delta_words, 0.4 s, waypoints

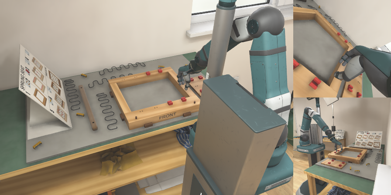R 179 730 1058, 0 100 0, -39 0 92, 33, tips 15 23 124, 21 71 125, 4 71 125. Base. Camera 830, -1 61 79, 100 1 0

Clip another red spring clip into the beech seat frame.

R right 0 tipaway 0 close 1t500500500i500500500 B583500500
